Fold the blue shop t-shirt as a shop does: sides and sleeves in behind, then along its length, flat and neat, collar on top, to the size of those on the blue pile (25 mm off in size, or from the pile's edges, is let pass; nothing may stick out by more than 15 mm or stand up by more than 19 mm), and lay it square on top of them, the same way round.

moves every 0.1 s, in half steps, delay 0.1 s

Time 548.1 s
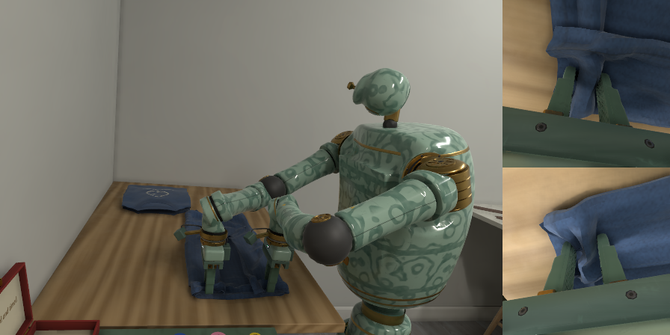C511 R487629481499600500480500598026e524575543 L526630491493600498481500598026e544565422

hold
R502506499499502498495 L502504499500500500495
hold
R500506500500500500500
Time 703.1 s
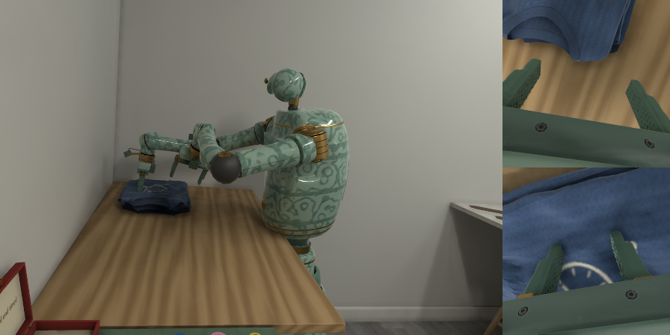C511 R389619658485599497480500598055e460570697 L444591614468587536593522529100e488558528

R502510499
hold
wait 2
R498500501
R494498501499500498500
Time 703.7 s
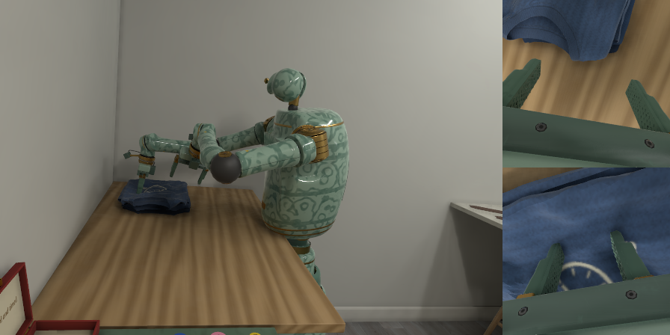C511 R389621658485599497480500598055e460571696 L444591614468587536593522529100e488558528

R496490500
R497480499
R501468502
R505460501
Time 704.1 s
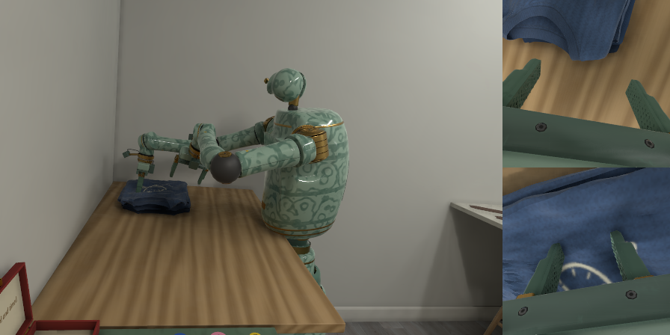C511 R388619658486599497480500598056e459569695 L444591614468587536593522529100e488558528

R516458504e499484526
R526458506e501488534
R530468520501500497500
R531482530501500495500
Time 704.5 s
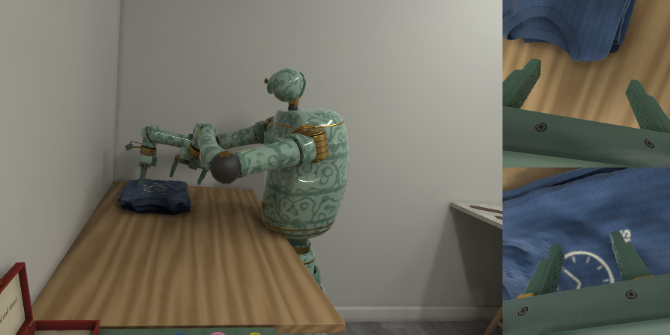C511 R391610659485599497480500598056e459567700 L444591614468587536593522529100e488558528

R539488540500500493500
R547490545502500492500
R552498546502500492500
R554506541501500490500
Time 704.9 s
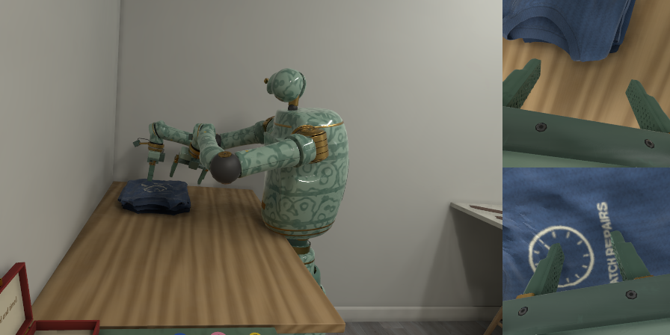C511 R399607666489599498480500598056e462567711 L444591614468587536593522529100e488558528

R551510533501500490500
R545512525
R532520516500500496500
R519528510
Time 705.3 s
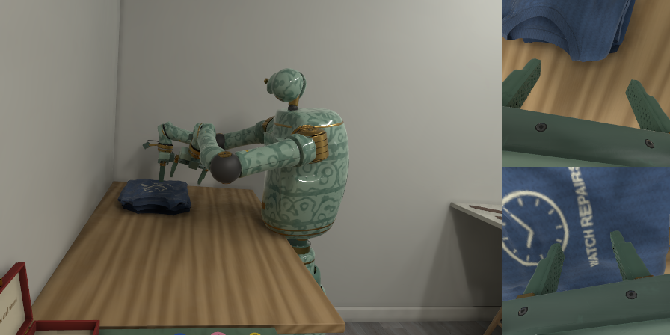C511 R410609674494600499480500598056e467567721 L444591614468587536593522529100e488558528

R510532506
R505532501
R503528501
R503524501
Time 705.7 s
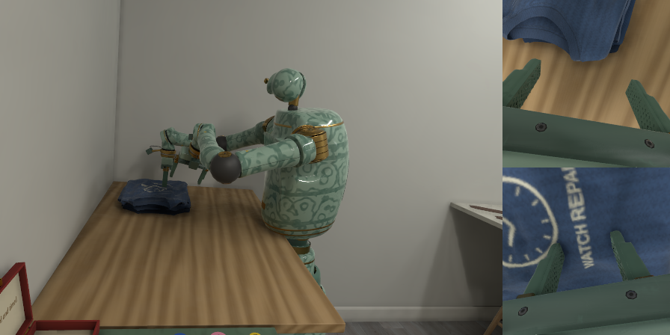C511 R412616675496600499480500598056e470570722 L444591614468587536593522529100e488558528

R503520501
R503516501
R504510500
R505506501
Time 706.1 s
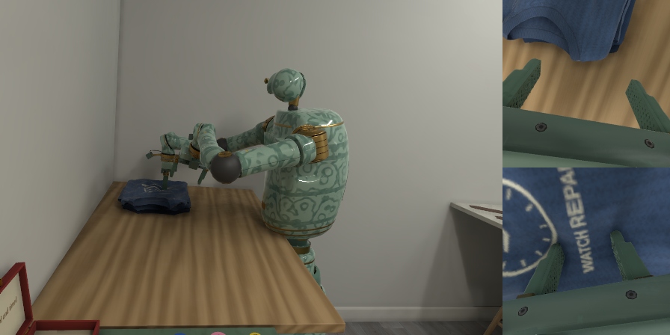C511 R413620675496600499480500598055e471573722 L444591614468587536593522529100e488558528

R505504501
R505500501
R505490501
R503480501
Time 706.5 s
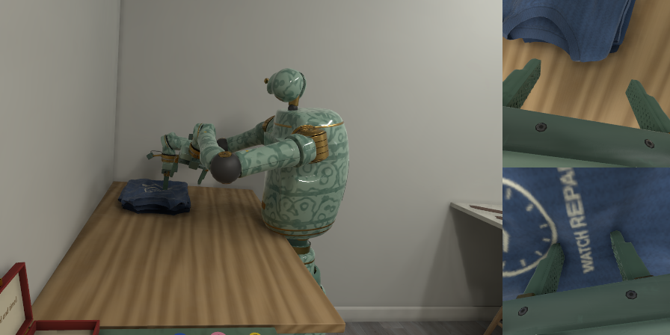C511 R413620675495600498480501598055e471573723 L444591614468587536593522529100e488558528

R503468501
R500462500
R500474500
hold
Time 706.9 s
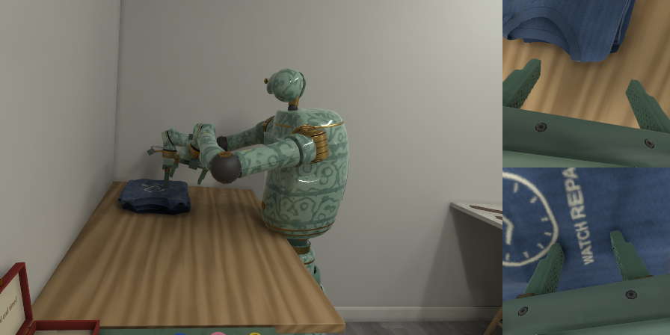C511 R414615675495600499480500598056e470570724 L444591614468587536593522529100e488558528

hold
hold
R506480483501502502500
R513464462
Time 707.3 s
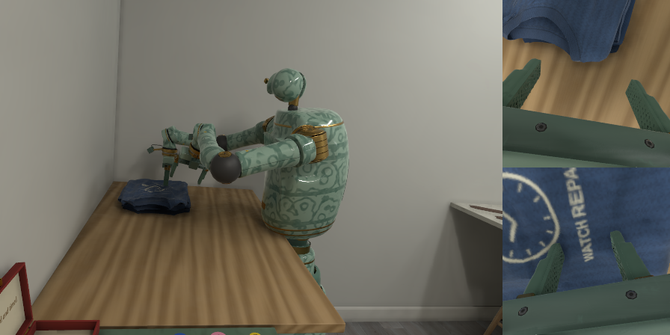C511 R414613675496600499480500598056e470569724 L444591614468587536593522529100e488558528

R519464441
R523478424
R522492415
R522504415
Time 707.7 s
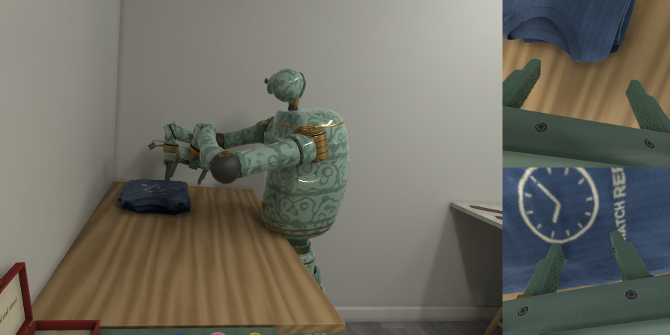C511 R417607664495600499481500598056e466566719 L444591614468587536593522529100e488558528

R520510426
R516512440
R510520462
R505526481500500500500e505524481
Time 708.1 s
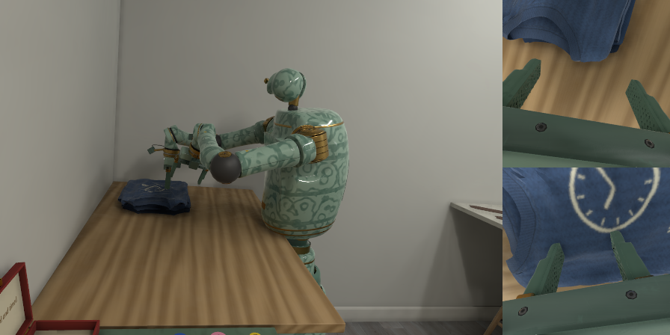C511 R422609647495600499481500598056e462567709 L444591614468587536593522529100e488558528

R503530494
R502530499
R500530500
R500526500
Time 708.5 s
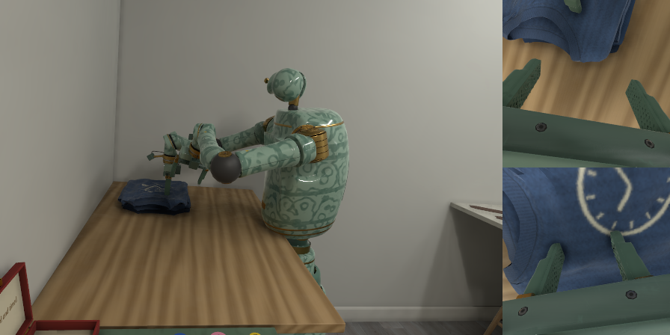C511 R422616645495600500481499598056e463572706 L444591614468587536593522529100e488558528

R503520501
R504516502
R504510502
R504506500
